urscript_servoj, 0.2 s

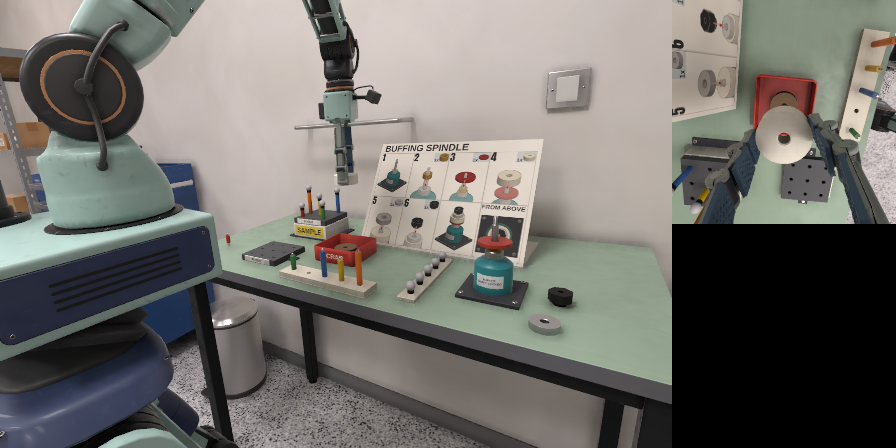R joints 20 36 38 94 -25 57 -92, 550 64 217, 1 1 -100, -89 -46 -1, 56. Torso joints 378. Base. Camera -117 -495 328, 72 65 -26, 65 -75 -7
servoj([0.3489, 0.6347, 0.6546, 1.6479, -0.4394, 0.9982, -1.5972])
rq_move(151)
set_torso([0.378])
set_base([0.000, 0.000, 0.0000])

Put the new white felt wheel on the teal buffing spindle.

servoj([0.4507, 0.6184, 0.6473, 1.6699, -0.4406, 0.9897, -1.7052])
rq_move(168)
